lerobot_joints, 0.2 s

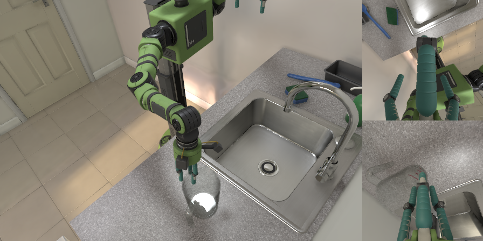R joints 86 57 -69 51 -113 97 -95, 535 -561 1037, 6 -17 -98, -99 9 -7, 34. L joints 149 -2 -118 53 153 -108 49, 413 -9 1347, 0 0 -100, 0 -100 0, 102. Torso joints 757. Camera 866 -848 1757, -52 46 -72, 74 66 -11
{"right_j1.pos": 85.5, "right_j2.pos": 57.3, "right_j3.pos": -68.5, "right_j4.pos": 50.6, "right_j5.pos": -112.8, "right_j6.pos": 97.1, "right_j7.pos": -94.7, "right_grip.pos": 34, "left_j1.pos": 149.3, "left_j2.pos": -1.8, "left_j3.pos": -118.1, "left_j4.pos": 53.0, "left_j5.pos": 152.6, "left_j6.pos": -107.7, "left_j7.pos": 49.4, "left_grip.pos": 100, "t1.pos": 756.9}

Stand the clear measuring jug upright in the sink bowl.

{"right_j1.pos": 84.4, "right_j2.pos": 57.5, "right_j3.pos": -68.6, "right_j4.pos": 50.7, "right_j5.pos": -112.6, "right_j6.pos": 95.9, "right_j7.pos": -94.7, "right_grip.pos": 34, "left_j1.pos": 149.3, "left_j2.pos": -1.8, "left_j3.pos": -118.1, "left_j4.pos": 53.0, "left_j5.pos": 152.6, "left_j6.pos": -107.7, "left_j7.pos": 49.4, "left_grip.pos": 100, "t1.pos": 756.9}
